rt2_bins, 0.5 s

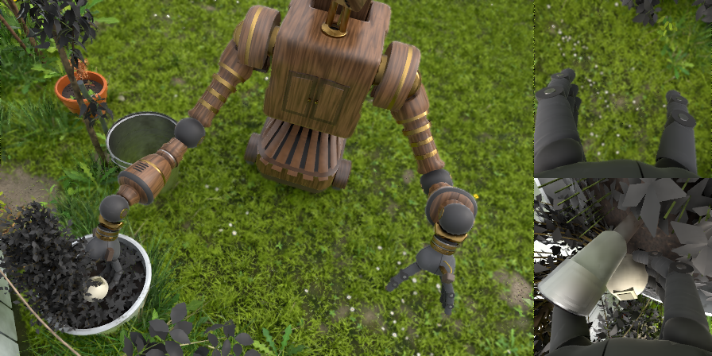R 805 -456 232, 67 -7 -74, -54 64 -55, 56, tips 0 -34 144, 23 22 144, 0 40 147, -23 43 147. L 619 420 404, 52 0 -85, 0 -100 0, 126, tips 0 76 145, 23 -74 147, 0 -74 147, -23 -74 147. Camera 1094 22 1316, -61 -8 -79, -27 95 12

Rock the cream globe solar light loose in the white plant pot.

0 127 128 130 129 127 127 171 128 128 128 128 128 128 128 128 128 128 128 128 128 128 128 128 128 128 0 128 128 128 128 128 128 128 128 128 128 128 128
